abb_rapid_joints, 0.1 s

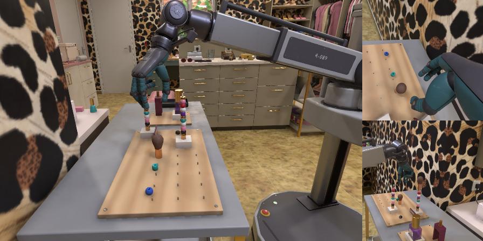R joints 2 105 181 15 -78 -24, 760 40 167, -12 -1 -99, 91 40 -11, 46, tips 15 17 122, 24 78 123, 6 77 123, -9 31 78, -18 32 70. Torso joints 525. Base. Camera 808 599 316, -20 -91 -35, -98 22 -2
MoveAbsJ [1.5,104.5,180.7,14.6,-77.5,-24.1], vmax, fine, tool0;
g_MoveTo 45.7;
Set_thumb [15.0,17.2,121.9];
Set_index [23.8,78.5,123.1];
Set_middle [6.1,77.3,122.5];
Set_ring [-8.5,31.3,77.6];
Set_little [-18.1,32.1,69.7];
Set_torso [524.6];
Set_base [0.0,0.0,0.0];

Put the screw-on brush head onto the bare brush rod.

MoveAbsJ [1.9,101.8,170.5,19.9,-74.1,-34.3], vmax, fine, tool0;
g_MoveTo 47.1;
Set_thumb [15.0,16.4,121.8];
Set_index [23.8,78.9,122.6];
Set_middle [6.1,78.9,122.6];
Set_ring [-8.6,31.3,77.7];
Set_little [-18.0,32.6,70.6];
